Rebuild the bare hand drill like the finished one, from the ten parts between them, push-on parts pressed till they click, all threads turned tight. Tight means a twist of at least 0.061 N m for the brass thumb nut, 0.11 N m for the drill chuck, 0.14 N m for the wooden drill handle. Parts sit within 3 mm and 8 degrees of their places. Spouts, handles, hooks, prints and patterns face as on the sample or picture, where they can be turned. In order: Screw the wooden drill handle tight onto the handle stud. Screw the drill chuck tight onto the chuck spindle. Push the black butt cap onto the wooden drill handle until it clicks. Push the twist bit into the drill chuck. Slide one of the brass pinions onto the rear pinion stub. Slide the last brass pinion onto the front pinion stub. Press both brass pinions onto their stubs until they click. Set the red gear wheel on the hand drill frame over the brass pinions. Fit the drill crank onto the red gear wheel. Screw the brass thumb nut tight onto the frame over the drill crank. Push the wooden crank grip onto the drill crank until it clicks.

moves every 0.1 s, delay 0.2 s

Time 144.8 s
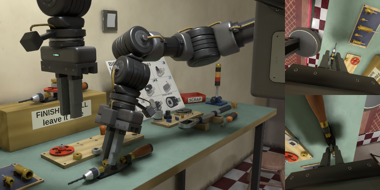C510 R477569415478593472577499436014e541502471 L464532389501600500422501563022e450443332

R499502497490500509500
R499501497487500512500
R499502497488500511500
R499501497492500507500
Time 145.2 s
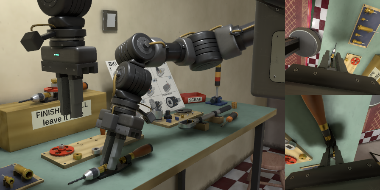C510 R477571414471589464577499436014e547510477 L464532389501600500422501563022e450443331

hold
hold
hold
hold
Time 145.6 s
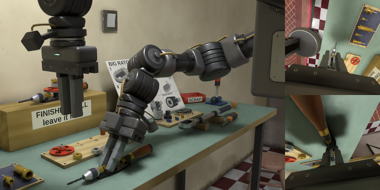C510 R476572413464582455577499436014e551514480 L464532389501600500422501563022e450443332

hold
R501500499500500500510
R501500499500500500508
hold
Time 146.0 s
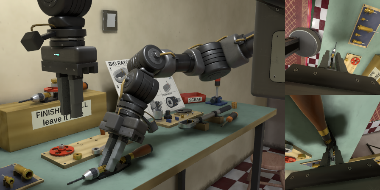C510 R476572413464582455577499436014e551514480 L464532389501600500422501563022e450443332

hold
hold
hold
R501499499
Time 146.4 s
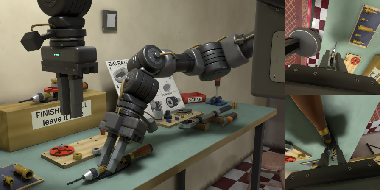C510 R476572413464582455577499436022e551514480 L464532389501600500422501563022e450443332

R501497499
R501492499
R502486499
R504479501 L503502501500503501500
R507472505501500499500 L505505504500508501500e502495516
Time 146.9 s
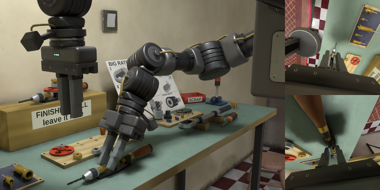C510 R476570413464582455577499436022e551513480 L464532389501600500422501563022e450443332

R515470513503500498500 L508509510500517500500e502495523
R524470523504500497500e503474523 L511514516500526500500e501501531
R534475533505500495500e510467533 L515520523500537500500e499510539
R540481540506500494500e515461539 L518525528500545500500e499518546
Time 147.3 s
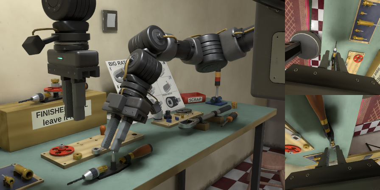C510 R481557418465584458577500436022e551506486 L466535393500600500437500578022e451441338

R545486545507499493500e521457541 L520527531500550500500e501523549
R549488548508499493500e525454540 L521528532501552500500e503523547
R551487550508500493500e529451538 L521527531501551500500e507519547
R553486551508500492500e533451535 L519527529501548500500
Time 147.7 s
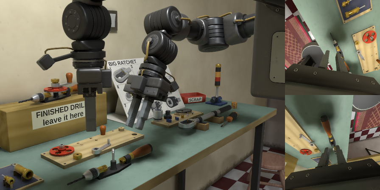C510 R496550436472590466577500436022e558489502 L472545405501600499496501600022e450448354

R553486551508500492500e534455531 L517526525501542500500
R552486550508499492500e537458527 L514528521500534500500
R550486549508499492500e538461523 L510528514500525500500
R548486548508500493500e538461518 L507525508501515500500
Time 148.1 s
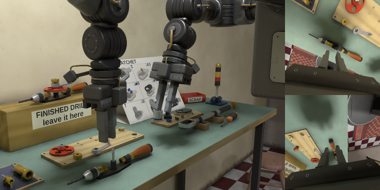C510 R516545457480595477577500436022e571471515 L478556416501600499552500585022e453454369

R548487547508500493500e538466515 L504520502501507500500
R550486548508500492500e541465513 L501514500
R551486549508500492500e541467509 L501508499
R551486550508500492500e541465505
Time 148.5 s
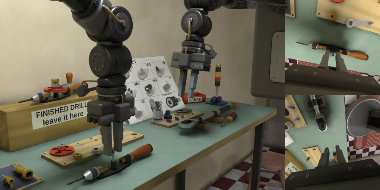C510 R534539476489599487577500436022e587456523 L480564418501600500564500577022e454460374

R548486546507500493500e538472503
R541488539506500494500e532480502
R531492530505500495500e521485500
R521495520504500497500e511488498
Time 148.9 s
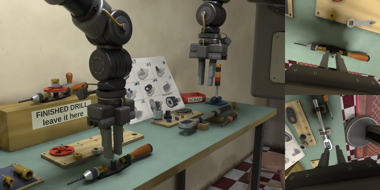C510 R551533495497600497577500436022e605444525 L480565418501600500564500577022e454461374

R512497511503500498500e502493498
R506499504
hold
hold
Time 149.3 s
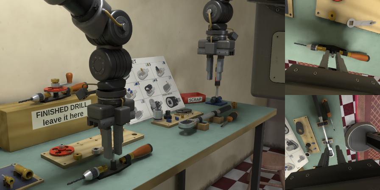C510 R557532501500600500577500436022e610440525 L480565418501600500564500577022e454461374

R501500499
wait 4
R500501498
hold
hold
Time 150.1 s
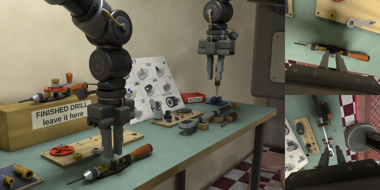C510 R557532501500600500577500436022e610440525 L480565418501600500564500577022e454461374

hold
R501500499 L501504500
L501507500500500501500
L501512499
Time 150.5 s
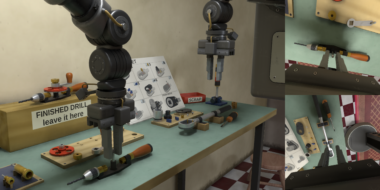C510 R556532501500600500577500436022e609440525 L480565418501600500564500577022e454461374

L502514499
L501514499
L501510499500500500524
L501506499
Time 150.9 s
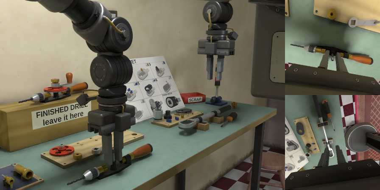C510 R556532501500600501577500436022e609440525 L480570418500600500564500577022e454465375

hold
L501503499
hold
L501504499
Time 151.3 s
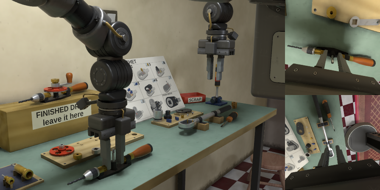C510 R557532501500600501577500436022e609440525 L480571418500600500564500577033e454466375

hold
L501505499
L501506499500500501492
hold
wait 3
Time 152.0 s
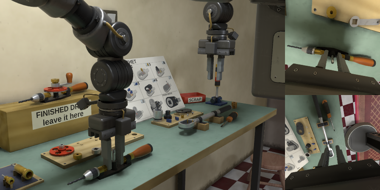C510 R557532501500600500577500436022e609440525 L480573418500600500564500577025e454467375

L501499499500500500500
hold
hold
hold
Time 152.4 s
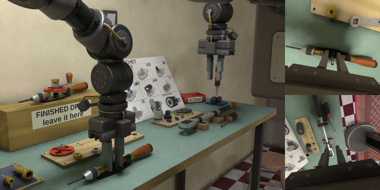C510 R557532501500600501577500436022e609440525 L480572418500600500564500577025e454467376

hold
L502498499
L502494499
L501488499
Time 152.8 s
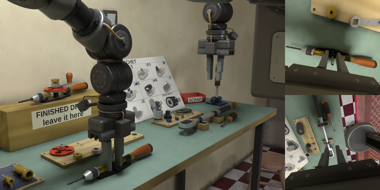C510 R556532501500600501577500436022e609440525 L480572418500600500564500577025e454466375

L500482499
L498474501500499500500
L495469503500497500497
L484470510500494500500
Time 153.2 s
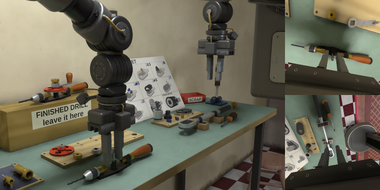C510 R556532501500600500577500436022e609440525 L479566419500600500563500577025e454461374

L474477516500490500500
L462486524500486500500
L455495528500484500500e506501513
L449500532500482500500
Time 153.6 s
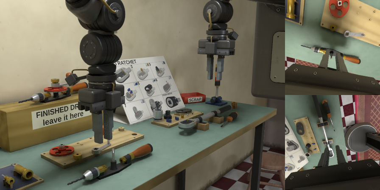C510 R557532501500600501577500436022e609440525 L470556425500600500553500585022e454455372

L449503532500481501500
L455507528500483501500
L464512522500487501500
L477515514500491501500
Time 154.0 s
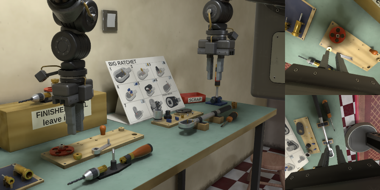C510 R556532501500600501577500436022e609440525 L450556436500600500531500595022e457458379

L488516507500495501500
L497514501
L500511499
hold
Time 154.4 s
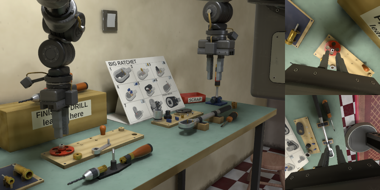C510 R556532501500600501577500436022e609440525 L442561441500600499523501597022e459463384

hold
hold
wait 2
L502504498
L502508497
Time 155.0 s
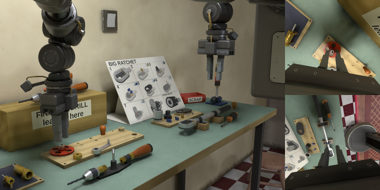C510 R556532501500600500577500436022e609440525 L442563441499600500523501597022e459465385

L502513497500500499500
L501514497
L502512498
L502508498
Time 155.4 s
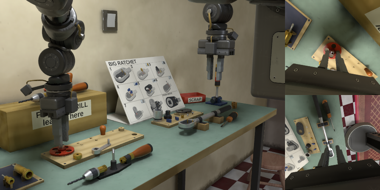C510 R556532501500600500577500436022e609440525 L442567440500600500523500597022e459468385

hold
hold
hold
L501501498501499500478
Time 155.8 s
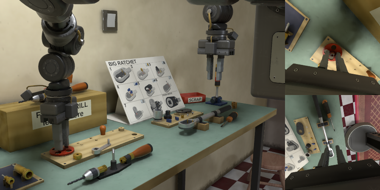C510 R556532501500600500577500436022e609440525 L443569440500600500523500597022e459469386

hold
L502501498500500500500
hold
hold
hold
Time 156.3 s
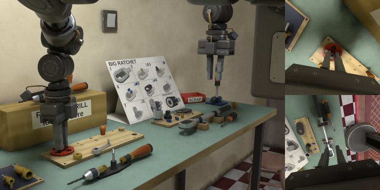C510 R556532501500600501577500436022e609440525 L442569441500600500523500597011e459469385

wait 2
L501498497
L501496497
L502490498
L503485498
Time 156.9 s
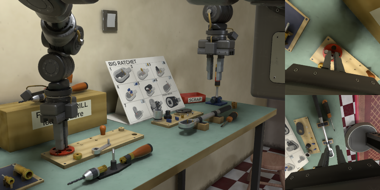C510 R556532501500600500577500436022e609440525 L442568440500600500523500597011e459469385

L506479496500501500500
L511475491500503500500
L521475485500507500500
L531478480500511500500e496481489
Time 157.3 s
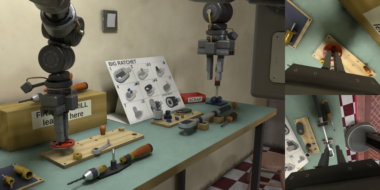C510 R556532501500600500577500436022e609440525 L444561439500600500525500597011e458463383

L543483472500515500500e495482486
L552487466499518500500
L554491465499519499500
L551494467499518499500
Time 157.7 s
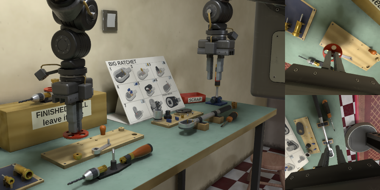C510 R556532501500600500577500436022e609440525 L459554430499600501542500591011e455454374

L543498472500515499500
L536503477500512500500
L524508486500507500500
L514511492499504500500e502508508
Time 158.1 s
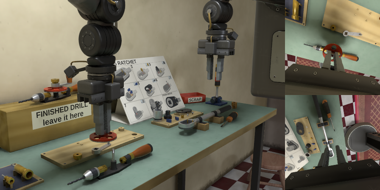C510 R556532501500600500577500436022e609440525 L477552420500600501561499580011e454452370

L505510497e501508506
L502508498e501506505
L501504499
hold
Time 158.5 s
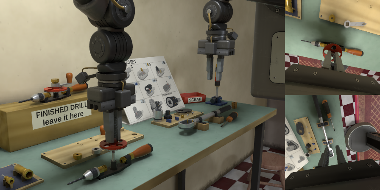C510 R556532501500600500577500436022e609440525 L480556418500600500563500577011e454454372

hold
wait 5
L501501499
L501502500
L501503500
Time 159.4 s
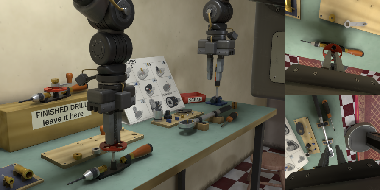C510 R556532501500600500577500436022e609440525 L480557418500600500563500577011e454455372

L501504499501500500500
L501505499
L501506499
L501506499
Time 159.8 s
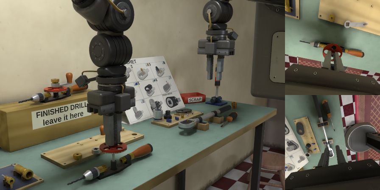C510 R556532501500600500577500436022e609440525 L480558418500600501563499577011e454456372

L501506499
L501506499
L501506499
L501507498
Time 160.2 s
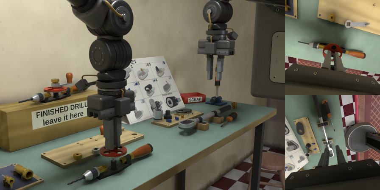C510 R556532501500600500577500436022e609440525 L480560419500600501563499577012e454458373

L501508499
L502510498
L502512498
L501500499
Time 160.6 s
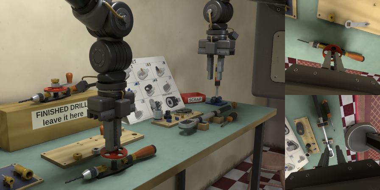C510 R557532501500600501577500436022e609440525 L480561419500600501563499577011e454458373

hold
hold
L502499498
hold
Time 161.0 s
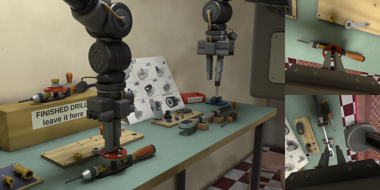C510 R556532501500600500577500436022e609440525 L480561419500600501563499577011e454458373

hold
hold
L502501499
L502502498
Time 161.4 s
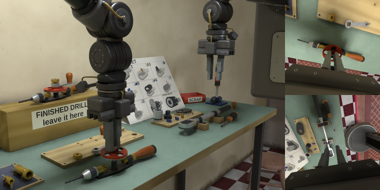C510 R556532501500600500577500436022e609440525 L480561419500600501563499577011e454458373

L502504498
L501505499
L501506499
L501506499500500500500
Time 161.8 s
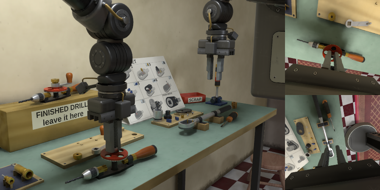C510 R556532501500600500577500436022e609440525 L480562418501600500563499577011e454459373

L501506499
L501506499
L501506499
L501505499
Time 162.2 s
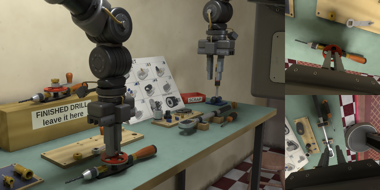C510 R556532501500600500577500436022e609440525 L480564418501600500563499577011e454461373

hold
hold
L501500499
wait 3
L501500499500500500510
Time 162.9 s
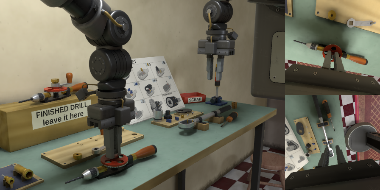C510 R556532501500600500577500436022e609440525 L480565418501600500563499577011e454462373

hold
hold
hold
hold
L501499499
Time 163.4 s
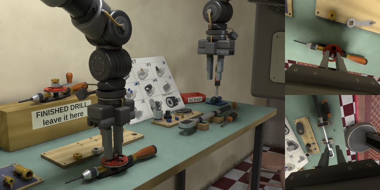C510 R556532501500600501577500436022e609440525 L480565418501600500563499577021e454462373

L501497500
L500491501500498500500
L499486502500494500515
L497484506500485501500
L494486511500475500500
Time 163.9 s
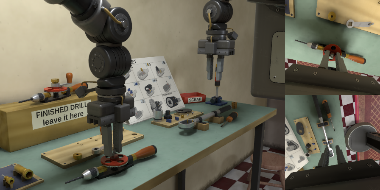C510 R556532501500600500577500436022e609440525 L479562419501600500561499579021e454460373

L491491518500463500500
L487496521499454500500
L487500523499449500500e507510517
L486500524499447500500
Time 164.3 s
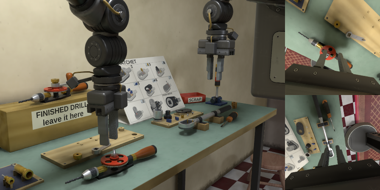C510 R556532501500600501577500436022e609440525 L476558425501600500520500598036e454459374

L487501524500448501500
L487503523500450501500
L488507520500456501500
L490511516500464500500
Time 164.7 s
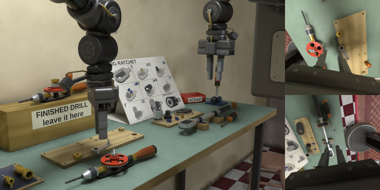C510 R557532501500600501577500436022e609440525 L469558435500600500451500587036e456463379

L495514510500476500500
L497516505500486500500
L500514501500493501500
L500510500
